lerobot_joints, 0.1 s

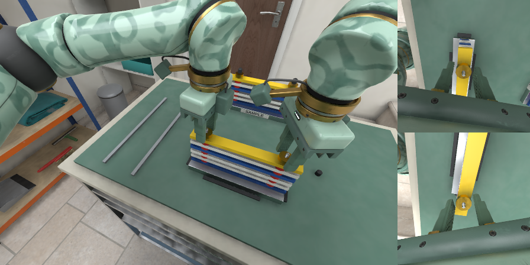R joints 131 37 -106 123 -98 96 -47, 394 -132 150, 1 0 -100, 99 15 1, 35. L joints 108 19 -82 103 -123 121 110, 439 33 150, 1 0 -100, 92 -40 1, 35. Torso joints 270. Base. Head 8 46. Camera 174 11 425, 68 10 -73, 14 -99 0
{"right_j1.pos": 131.0, "right_j2.pos": 37.5, "right_j3.pos": -105.9, "right_j4.pos": 123.3, "right_j5.pos": -97.8, "right_j6.pos": 96.1, "right_j7.pos": -46.8, "right_grip.pos": 32, "left_j1.pos": 108.2, "left_j2.pos": 18.7, "left_j3.pos": -82.5, "left_j4.pos": 103.2, "left_j5.pos": -122.9, "left_j6.pos": 121.4, "left_j7.pos": 110.1, "left_grip.pos": 32, "t1.pos": 270.0, "forward.pos": 0.0, "left.pos": 0.0, "turn_left.pos": 0.0, "pan.pos": 8.2, "tilt.pos": 46.5}

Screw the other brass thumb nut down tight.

{"right_j1.pos": 132.3, "right_j2.pos": 37.3, "right_j3.pos": -107.2, "right_j4.pos": 123.3, "right_j5.pos": -96.5, "right_j6.pos": 94.7, "right_j7.pos": -73.0, "right_grip.pos": 32, "left_j1.pos": 105.6, "left_j2.pos": 18.4, "left_j3.pos": -79.5, "left_j4.pos": 103.4, "left_j5.pos": -127.0, "left_j6.pos": 125.2, "left_j7.pos": 134.6, "left_grip.pos": 32, "t1.pos": 269.8, "forward.pos": 0.0, "left.pos": 0.0, "turn_left.pos": 0.0, "pan.pos": 8.3, "tilt.pos": 46.5}
